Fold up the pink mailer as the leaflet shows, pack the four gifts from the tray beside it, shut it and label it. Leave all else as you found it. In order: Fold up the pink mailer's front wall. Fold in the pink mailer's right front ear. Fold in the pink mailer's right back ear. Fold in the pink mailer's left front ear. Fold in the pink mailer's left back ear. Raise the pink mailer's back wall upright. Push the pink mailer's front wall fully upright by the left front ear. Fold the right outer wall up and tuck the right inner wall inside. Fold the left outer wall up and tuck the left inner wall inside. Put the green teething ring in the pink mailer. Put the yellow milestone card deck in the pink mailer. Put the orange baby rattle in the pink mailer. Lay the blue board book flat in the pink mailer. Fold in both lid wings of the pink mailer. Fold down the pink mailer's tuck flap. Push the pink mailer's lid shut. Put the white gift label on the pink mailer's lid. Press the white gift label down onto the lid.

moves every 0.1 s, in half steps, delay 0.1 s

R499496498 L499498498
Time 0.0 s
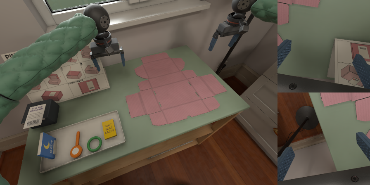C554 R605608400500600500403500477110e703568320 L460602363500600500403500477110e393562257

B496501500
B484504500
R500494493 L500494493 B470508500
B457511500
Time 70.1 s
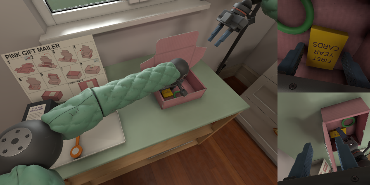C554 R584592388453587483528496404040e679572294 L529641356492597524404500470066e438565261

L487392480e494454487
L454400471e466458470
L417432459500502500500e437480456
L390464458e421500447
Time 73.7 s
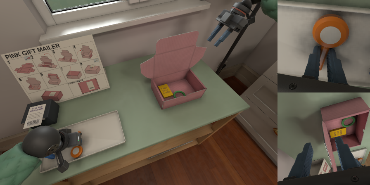C554 R584591387453587483528496404040e679573294 L422643288496597525402500482013e369577160

L506470501e503484515
L514444507
L539426527
L565426548500498500500
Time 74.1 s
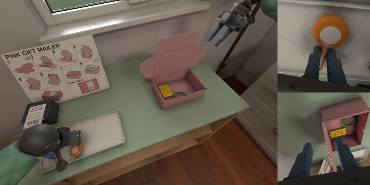C554 R584591387453587483528496404040e679573294 L423638289496597525402500482013e370575161

L588446564500496500500
L600466570500494500500e538462626
L605476574500494500500
L605474574500494500500
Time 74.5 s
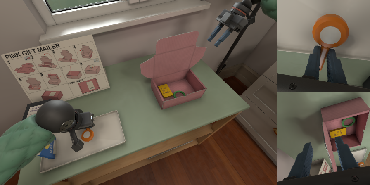C554 R584592388453587483528496404040e679573294 L440626302495597525402500479013e374567181

L604476573500494500500e561474628
L605474574503496501500e565476623
L605474574503496501500e573478620
L603476571502494499500e579480615
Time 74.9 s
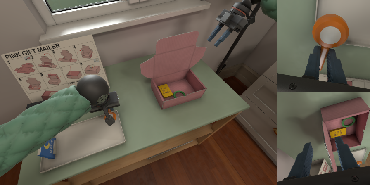C554 R584591388453587483528496404040e679573294 L462622319493597525403500475013e386560207

L607478570500494500500e584486612
L606482566500496500500e586490604
L613486557502498499500e591494600
L618490547e590498592
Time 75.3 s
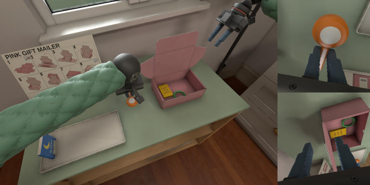C554 R584592388453587483528496404040e679573294 L485618335492597524404500471013e403555229

L622494539e595502588
L618498537e599502583
L621498537e604504580
L620498536
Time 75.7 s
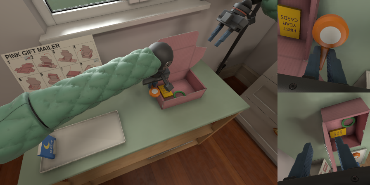C554 R584592388453587483528496404040e679573294 L512617345493597524404500471013e422553247

L623498533
L621500534e614514566
L618506537e616514559
L616512538e623522558
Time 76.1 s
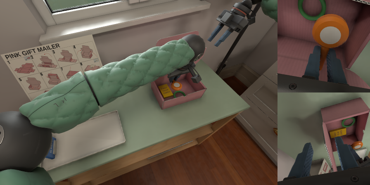C554 R584592388453587483528496404040e679572294 L538618354492597524404500471013e443553261

L592516533
L563516523
L527510511
hold
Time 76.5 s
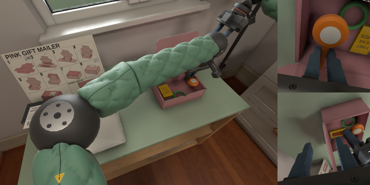C554 R584592388453587483528496404040e679572294 L558621362492597524404500471013e462556270

hold
hold
hold
hold
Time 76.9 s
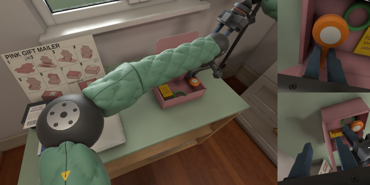C554 R584591387453587483528496404040e679572294 L559622362493597525404500471013e463556270

hold
L496496498
hold
hold
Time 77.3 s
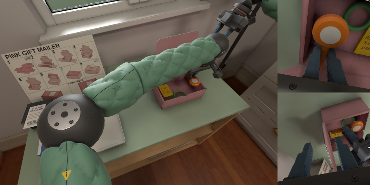C554 R584592388453587483528496404040e679572294 L559622362493597525404500471013e463557270

hold
L499510498
L501526497
L501544497e515534512
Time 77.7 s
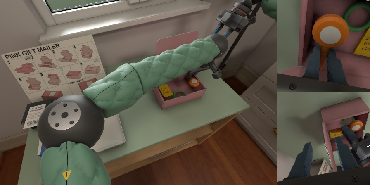C554 R584591388453587483528496404040e679572294 L559624362493597525404500471013e463557270

L501556497e515538512
L501560497e516546513
L501560497e516550513
L502544499e517538511
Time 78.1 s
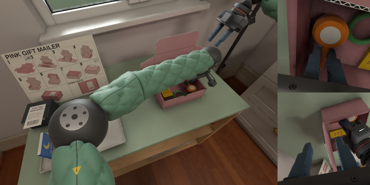C554 R584592388453587483528496404040e679572294 L560637362493597524404500471013e464563272

L499530498
L498514497
L498504497500500500511
L499498498
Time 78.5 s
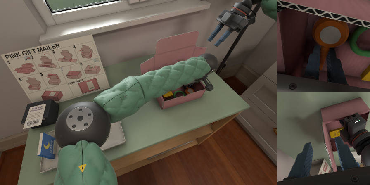C554 R584591388453587483528496404040e679572294 L560643362493597525404500471013e464567272

hold
hold
L499492498
L501468497
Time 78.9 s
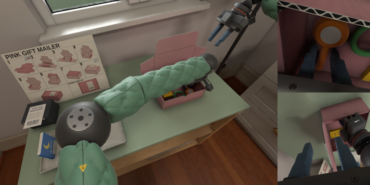C554 R584592388453587483528496404040e679572294 L560643362493597524404500471024e464567272

L498438497
L491406494e504462495
L481388489498500501500
L445402479493506504500
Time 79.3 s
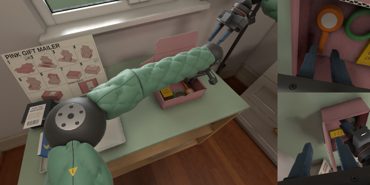C554 R584592388453587483528496404040e679572294 L559629362493597525404500471024e463561271

L406436467486514507500e444484477
L382470461481518508500e428496471
L377490459482520509500e428506471
L371498458482520509500e426510468
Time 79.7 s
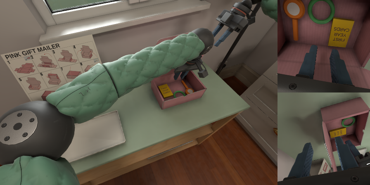C554 R584591388453587483528496404040e679572294 L539617355490598516402493481024e450553265

L376498458482518509500e433508468
L373496457481518511500e433510465
L375498456481518511500e438512464
L374500454479518509500e438512462
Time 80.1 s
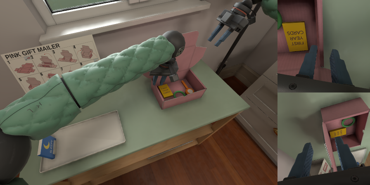C554 R584591388453587483528496404040e680572294 L512616346484599505401485497024e432552255

L374500454481520511506e443510461
L375500449479522512500e447504461
L379502444474526512514
L380502438469530516500
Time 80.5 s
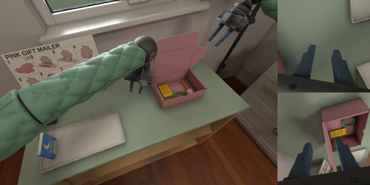C554 R584591388453587483528496404040e679573294 L485617335477597493404479515040e418552243

L385504435468532517512e466496467
L387506431468534517500e477466465
L387504428466536518512e483454463
L387504428467534519500e478472464
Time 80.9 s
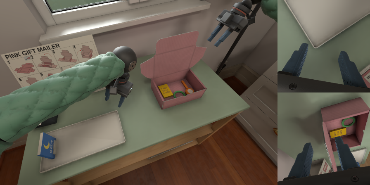C554 R584592388453587483528496404040e680572294 L461618321463590478414475544064e408548233

L386504430467534519513e471494464
L383506429466534518500e466502460
L386506430468534517512e468502459
L385504428466534518500e467500455
